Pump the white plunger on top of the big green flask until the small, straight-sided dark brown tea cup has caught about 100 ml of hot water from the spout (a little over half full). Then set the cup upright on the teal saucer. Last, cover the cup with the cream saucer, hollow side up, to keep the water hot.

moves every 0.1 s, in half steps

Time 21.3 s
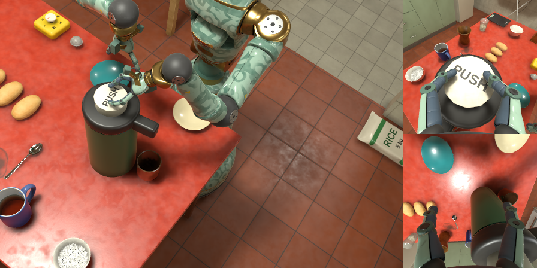C558 R484718430500600500582500443083t500450596i500549597e455702479 L480706396418557492491500600035t500523596i500477597e552731409

L502532502
L502532502
L502532502
L502524502
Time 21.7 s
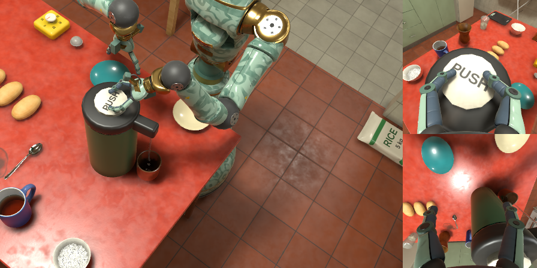C558 R484718430500600500582500443083t500450596i500549597e455701479 L480712396418557492491500600035t500523596i500477597e554736410

hold
hold
hold
Lt500502500
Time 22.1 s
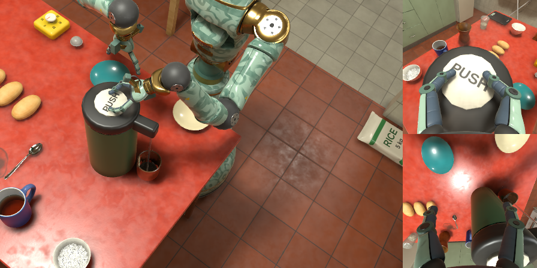C558 R484718430500600500582500443083t500450596i500549597e455702479 L480712396418556492491500600035t500522596i500477597e554737410

hold
Lt500502501
Li500501501
hold
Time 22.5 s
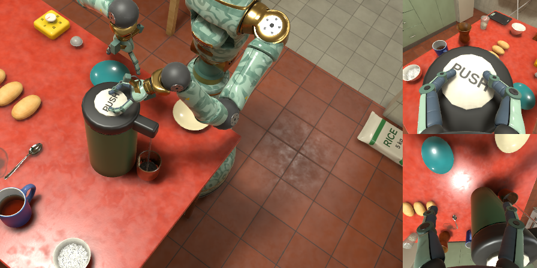C558 R484718430500600500582500443083t500450596i500549597e455702479 L480712396418556492490500600035t500523596i500477597e554737410

hold
hold
hold
hold
